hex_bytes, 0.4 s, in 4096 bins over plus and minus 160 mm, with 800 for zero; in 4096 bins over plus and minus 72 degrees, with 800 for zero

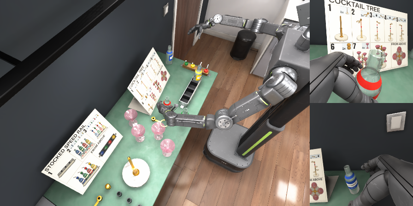R 280 934 1232, -49 64 -59, -77 0 63, 81, tips 13 -11 103, 18 88 105, 3 90 105, -10 90 102, -23 85 87. L 49 1088 691, 33 64 69, 90 0 -44, 71, tips 13 2 104, 18 -80 105, 3 -82 105, -10 -82 102, -24 -82 89. Base. Camera 1205, -2 84 54, 100 3 0

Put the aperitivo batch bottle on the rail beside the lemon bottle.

7FC8027FE8008008000008008008008008008008008008008008008008008008007FF7FF8608008008004BF8017AE8037FF83180180184C80080184D80080082980F800800800
